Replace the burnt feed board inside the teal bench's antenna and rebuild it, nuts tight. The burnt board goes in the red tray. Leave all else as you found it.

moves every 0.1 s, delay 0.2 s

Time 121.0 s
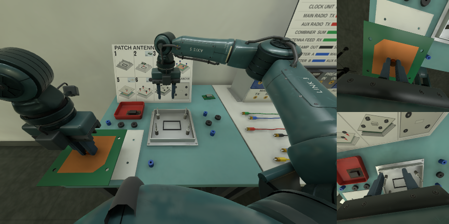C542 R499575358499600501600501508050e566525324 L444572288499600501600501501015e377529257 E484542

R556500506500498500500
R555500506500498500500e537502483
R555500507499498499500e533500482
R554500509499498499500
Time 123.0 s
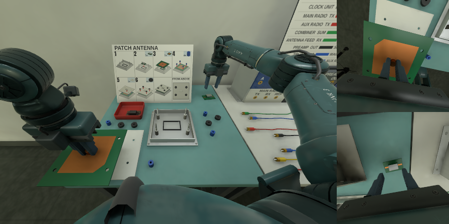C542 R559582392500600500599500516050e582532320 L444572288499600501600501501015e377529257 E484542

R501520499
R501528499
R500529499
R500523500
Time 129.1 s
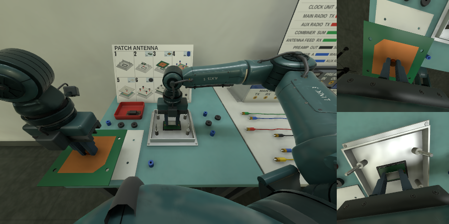C542 R503594333500600501600500500033e577532323 L444572288499600501600501501015e377529257 E484542

R500500500500500500517
hold
hold
hold
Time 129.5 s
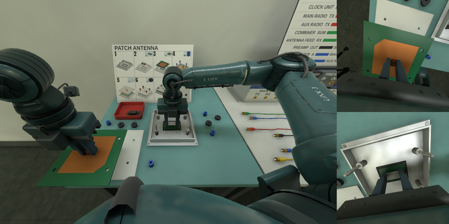C542 R503595333500600500600500501038e577532323 L444572288499600501600501501015e377529257 E484542

L501499501
R500499500 L506499505
R500497500 L512500509
R500490500 L520500515
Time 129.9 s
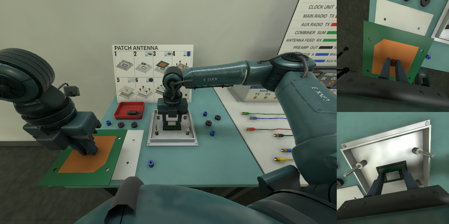C542 R503595333500600501600500501050e577532323 L445572288499600501600501501015e378529258 E484542

R501481500 L526500520
R502469499e504482496 L533500526
R505462498 L537500529
R518465495 L540500530e538493532
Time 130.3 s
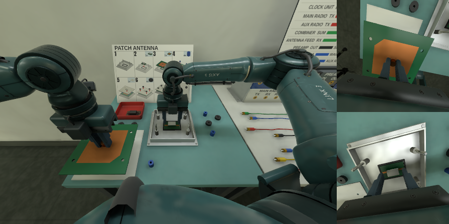C542 R503589333500600501600500500050e577530322 L454573295499600500600501501015e384528266 E484542

R532473491 L541500531
R543485487 L541499532
R547495485 L541500532
R549500485 L540500532
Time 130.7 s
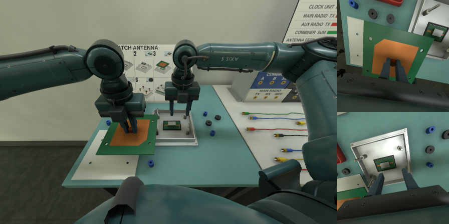C542 R512576330500600501600500501050e584523318 L470573308499600500600501501015e399526280 E484542

R550500485 L540500532
R549501485 L540500531
R546504486 L538500530
R534512491 L533500526e542497508
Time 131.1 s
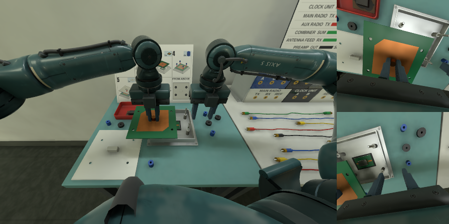C542 R533575324500600501600500500050e603527307 L487573322499600500600501501015e418526289 E484542

R520520496 L527500522
R508521501 L518504515
R503516503 L509507509
R501510504 L503505503
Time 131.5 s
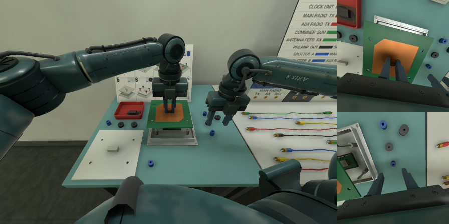C542 R545581321500600501600500501050e615533295 L500573332499600501600501501015e436526293 E484542

R501505502 L501501501
R500502501
hold
hold
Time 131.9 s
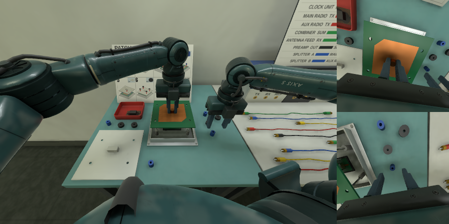C542 R546585322500600501600500500050e615534294 L501575333499600501600501501015e439527293 E484542

hold
R500508500500499500486 L500505499
R500518501 L500510499
R500524501e499503501 L500511499500501500500
R499524500e500503501 L500508500
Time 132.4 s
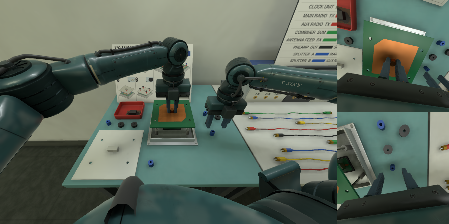C542 R545586322500600501600500501045e615535295 L501576333499600501600501501015e439528294 E484542

R499519500e500504501 L500508500
R500513500e499503501 L500511500
R500506500 L500514499
R500503500 L500516500
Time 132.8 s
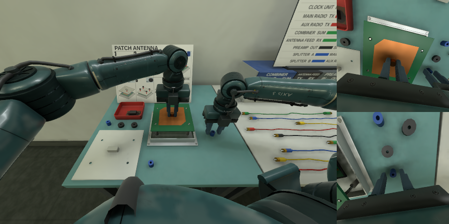C542 R545596322500600500600500501036e615536295 L501580333499600501600501500015e438530294 E484542

L500514500
L501511500
L501507499
L500504500
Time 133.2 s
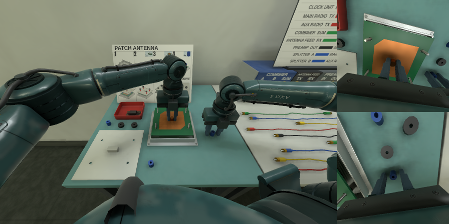C542 R545598322500600501600500501036e615537295 L501587333499600501600501500015e438533294 E484542

hold
hold
L500499500
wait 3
R500499500500500501477 L500500500500500500521
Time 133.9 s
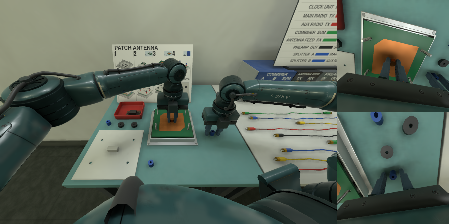C542 R545598323500600501600500501036e615537295 L501589333499600501600501500015e438534294 E484542

L500501500
R500500500
hold
hold
hold
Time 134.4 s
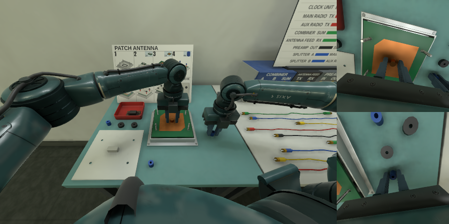C542 R545597323499600501600501501018e615537295 L502589333499600501600501500033e438535294 E484542

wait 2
L500496500
L500487500
R500498500 L497477500
R500491500 L490470500
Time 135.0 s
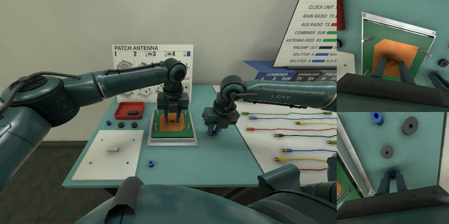C542 R545597323499600501600501501017e615537295 L501588333499600501600501500036e438534294 E484542

R500481500 L479471501
R499472500 L464482501
R496465500 L453493502e459496492
R491459500 L447499502e457497490
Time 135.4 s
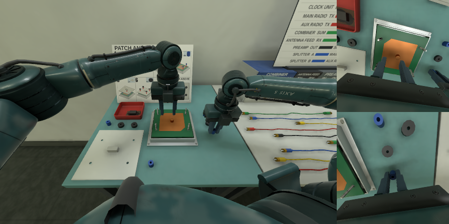C542 R545592322499600501600501501017e615536295 L495576333499600501600501500036e435529294 E484542

R485457499 L447500501
R476460498 L448500501
R467467497 L448501502
R460477496e466477527 L448500502
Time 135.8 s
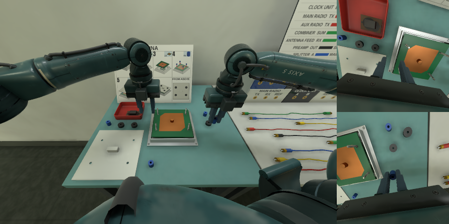C542 R541575322499600501600501501017e613531297 L474576334499600501600501500036e417528289 E484542

R458487496 L448500501
R463497498500500500500 L448500501
R472504500 L448501502e472499480
R485510503 L448502502500499501500
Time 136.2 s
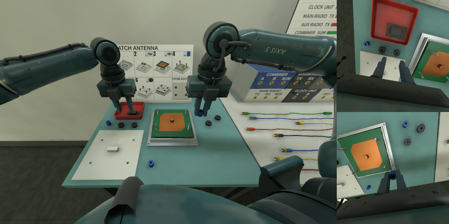C542 R524566320500600501600500501017e600522308 L452575334499600501600501500036e402530282 E484542

R496511504 L454505502
R500508503 L468515502
R501504502 L483522503
L493521504
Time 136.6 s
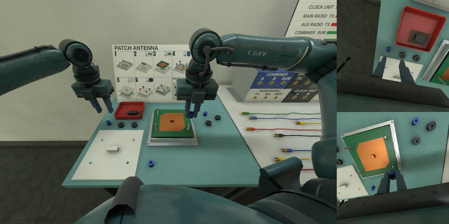C542 R519570322500600500600500501017e593522313 L432577335499600501600501501036e391531274 E484542

L497514504
R500500500 L499508503
L500504502
hold
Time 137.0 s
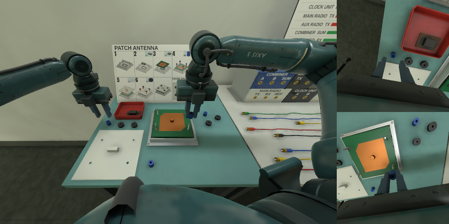C542 R519571322499600501600501501017e593522313 L429585336499600501600501501036e389535273 E484542

hold
hold
R500508499 L500509500
R500517499 L500518501
R500520500 L500524501
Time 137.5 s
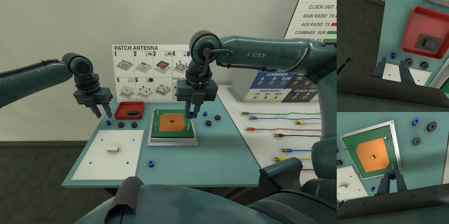C542 R519571322499600501600501501017e593522313 L429585336499600501600501501036e389535273 E484542

R499516500 L501524501
R500512500 L500520500
R500508500 L500513500
R500509500 L500506500
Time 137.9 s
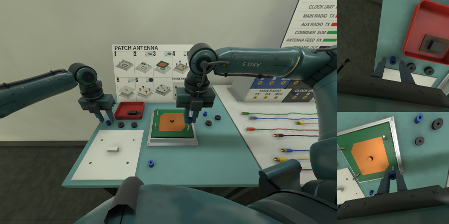C542 R519578322500600500600500501017e594525313 L429594337499600501600501501036e389540273 E484542

R500512499e501501500 L500503500
R500515500
R500516500
R500513500
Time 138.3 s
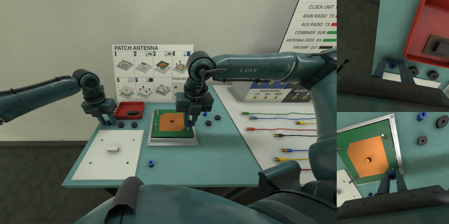C542 R519582322500600500600500501017e594527314 L429598337499600501600501501036e389542273 E484542

R500508500
R500504500
R500503500
R500502500
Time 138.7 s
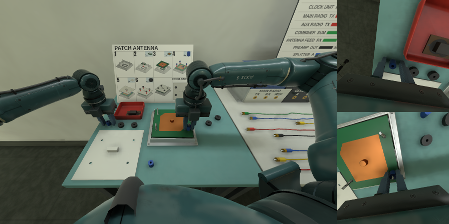C542 R519587322499600500600501501017e594529314 L429598337499600501600501501036e389542273 E484542

hold
hold
R500501500500500500519 L500500500500500500477
hold
hold
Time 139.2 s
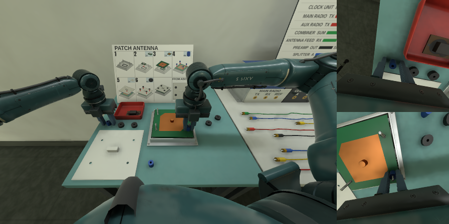C542 R519588322499600501600501501017e594529314 L429598337499600501600501501036e389542274 E484542

hold
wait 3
R500499500
R500494500
R500485500
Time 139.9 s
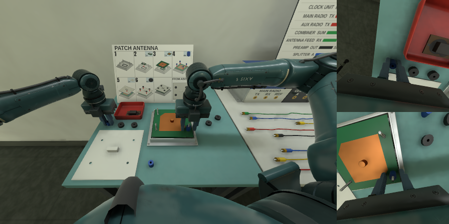C542 R519588322499600501600501501036e594529314 L429598337499600501600501501017e389542273 E484542

R502476502 L500495500
R506469507e502494497 L500487500e500491500
R515473516e508492492 L501476500e501486499
R525486528e516497488 L502466500e502483500
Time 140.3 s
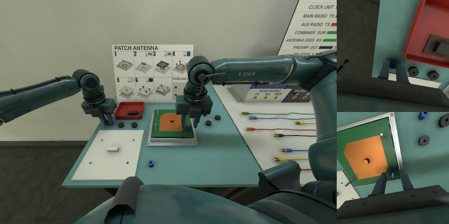C542 R519582322499600501600501501036e594527314 L429597337499600501600501501017e389541273 E484542

R533497536e519504487 L507459501e506481502
R535501538e517506488 L515453502
R535502538 L525456502
R534501538 L536463503
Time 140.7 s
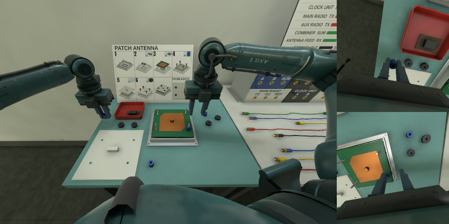C542 R528575332499600501600501501036e600527309 L430584337499600501600501501017e390535274 E484542

R529507532 L544474504
R520517522 L550484505
R510522514 L553492505
R504519509 L554497506500500499500e538494518
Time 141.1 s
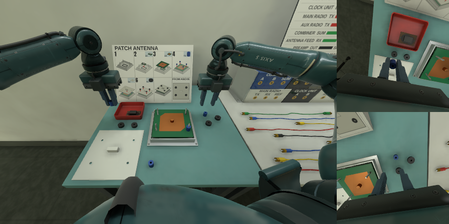C542 R542577347499600500600501501036e605529306 L444569338498600501600502501017e399527280 E484542

R501513505 L554499505e539495516
R500507502 L554500505e542497515
R500503501 L550501505e542498513
L543503505
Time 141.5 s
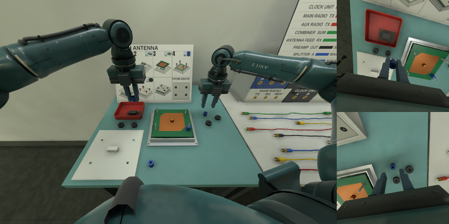C542 R545584352500600500600500501036e605532306 L466566341499600500600501501017e415524288 E484542

L530507506
R500500500 L515511506
L504511505
L500508504
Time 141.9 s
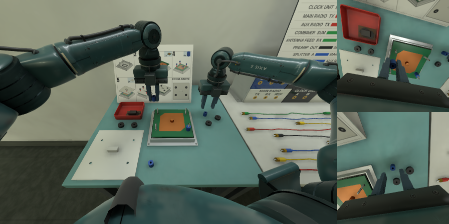C542 R545585352500600501600500501036e605532306 L484568343499600501600501501017e431525292 E484542

hold
hold
hold
R500509500 L500509500
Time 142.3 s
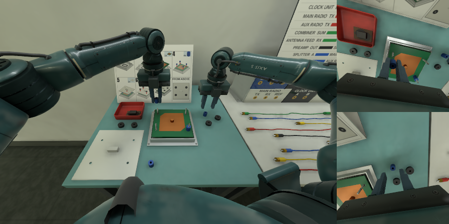C542 R545585352500600501600500501036e605532306 L485571345499600501600501501017e433527293 E484542

R500518501 L500518501
R500524501 L501522501
R500524500 L501518501
R500519500 L500512500
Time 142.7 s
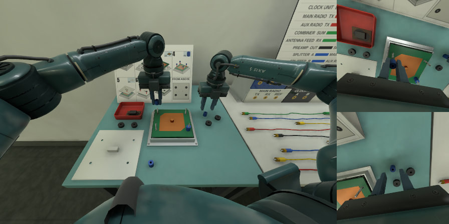C542 R545589352500600501600500501036e605534306 L485575345499600501600501501017e432528293 E484542

R500513500 L500509500
R500507500 L500509500
L500512500
R500501500 L500515500
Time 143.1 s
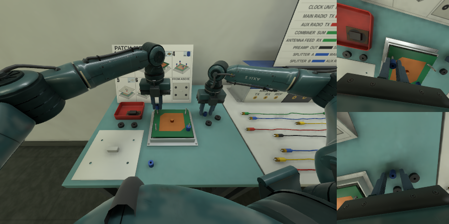C542 R545597352500600501600500501036e605536307 L485580345499600501600501501017e432532293 E484542

L500517500e500505501
L500513500
L500507500
L500504500
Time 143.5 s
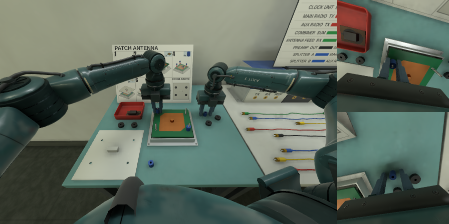C542 R545598352500600501600500501036e605537307 L485586345499600501600501501017e432534294 E484542

L500503500
L500502500
hold
hold
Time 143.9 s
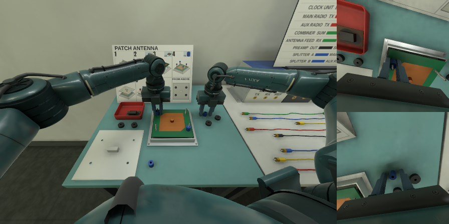C542 R545598352500600501600500501036e605536307 L485589345499600501600501501017e431535294 E484542

L500500500
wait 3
R500500500500500500476 L500500500500500500519
L500501500
hold
L500501500
hold
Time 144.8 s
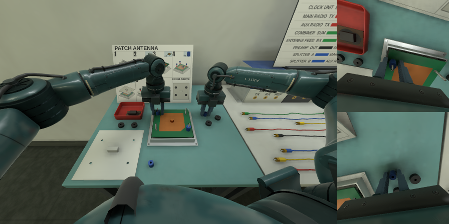C542 R545598352500600501600500501018e605537307 L485589345499600501600501501034e431535294 E484542

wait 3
L500496500
L500486500
R500497500 L500475497
R500490500 L500468489
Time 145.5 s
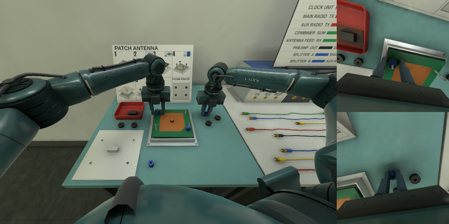C542 R545598352500600501600500501017e605537307 L485588345499600501600501501036e431535294 E484542

R500481500 L499471477
R499471500 L498483460e476488494
R496464499 L497495448e470493492
R491458497 L497499443e471495491
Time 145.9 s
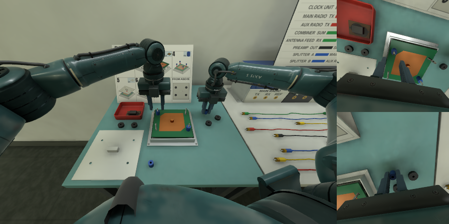C542 R545592352500600501600500501017e605535306 L485576338499600501600501501036e428530293 E484542

R484456495 L498500443499500500500
R475460491 L498500443
R467468488 L498500443
R460478486 L498500443
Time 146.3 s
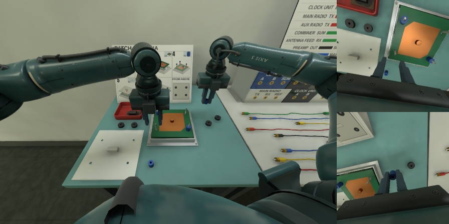C542 R540575351499600501600501501017e603530308 L485576315499600502600501501036e416527289 E484542

R459488486e473487515 L498505448
R464497488e475490513 L498515462
R473504493 L499522478
R485510499 L499522493
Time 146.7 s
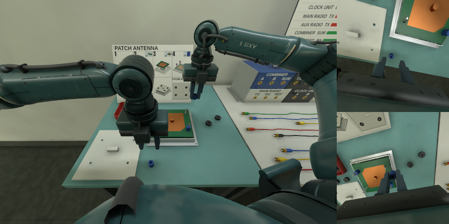C542 R524566345500600501600500501017e593524314 L484577293499600502600501501036e410526286 E484542

R495511503 L499516502
R500508503 L499509503
R501504502 L500504502
hold
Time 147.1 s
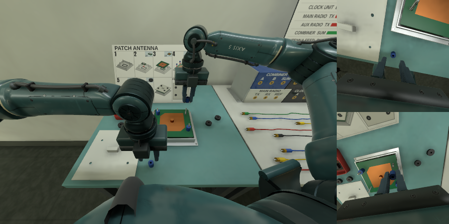C542 R518570344500600501600500501017e588524316 L483585290499600501600501501036e409531286 E484542

hold
hold
R500509500 L500509500
R500517500 L500518501e501506501
R501520500 L500524501
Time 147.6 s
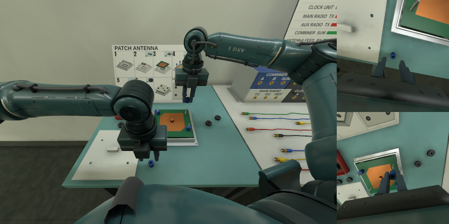C542 R519571345499600501600501501017e588525316 L483586291499600501600501501036e409531286 E484542

R500516500500500500500 L501524500
R500512499 L501520500
R500508500 L500513500
R500509500 L500506500
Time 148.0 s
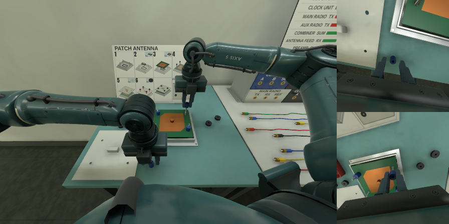C542 R519578345500600500600500501017e589528317 L483595291499600501600501501036e409536287 E484542

R500512500 L500503500
R500516500
R500517500
R500513500
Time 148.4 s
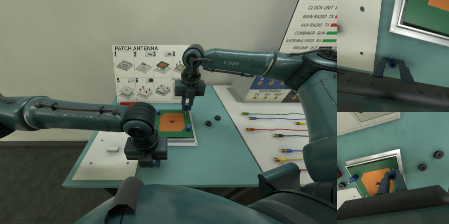C542 R519582345500600500600500501017e589529317 L483598291499600501600501501036e410538287 E484542

R500507500
R500504500
R500503500
R500502500
